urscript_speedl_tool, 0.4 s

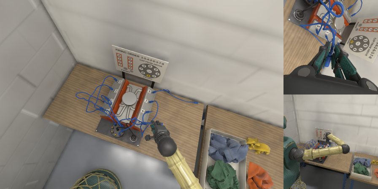R 136 854 175, -9 80 60, 8 -59 80, 15. Base. Camera 1303, 6 91 40, 100 -6 0

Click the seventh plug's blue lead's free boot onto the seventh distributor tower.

speedl(in_tool([0.207, 0.052, -0.009, -0.46, -0.10, 0.19]), a=5)
rq_move(255)
set_base([0.000, 0.000, 0.000])
